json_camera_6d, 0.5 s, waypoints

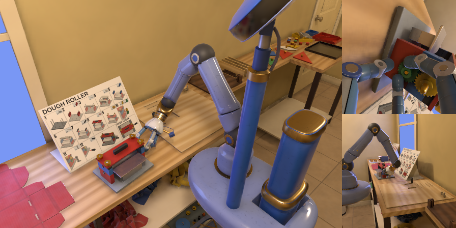R -127 156 1266, -47 86 -22, -52 -47 -71, 20, tips 0 -17 144, 17 7 145, -17 8 145. Base. Camera 909, -1 -82 -58
{"arm": {"position": [-0.127, 0.156, 1.266], "rotation": [0.715, 0.214, -0.666, -0.522, -0.469, -0.712], "gripper": 0.020, "thumb": [0.000, -0.017, 0.144], "index": [0.017, 0.007, 0.145], "middle": [-0.017, 0.008, 0.145]}, "base": [0.000, 0.000, 0.000]}

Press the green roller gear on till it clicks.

{"arm": {"position": [-0.125, 0.155, 1.268], "rotation": [0.715, 0.214, -0.666, -0.522, -0.469, -0.712], "gripper": 0.037, "thumb": [0.000, -0.027, 0.147], "index": [0.025, 0.016, 0.147], "middle": [-0.025, 0.015, 0.147]}, "base": [0.000, 0.000, 0.000]}
